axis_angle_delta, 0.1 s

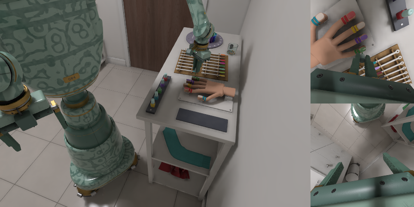R 380 -154 1060, 0 0 -100, 0 100 0, 110. L 264 577 898, 0 0 -100, -99 10 0, 15. Base. Camera 800 -73 1486, -56 40 -72, 59 81 0

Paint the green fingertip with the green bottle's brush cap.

right position: 0.0 0.0 0.0
left position: 0.0 0.2 0.0; rotation: 0.96 0.26 0.05 0.1; gripper: 0.7
base: 0.0 0.0 0.0
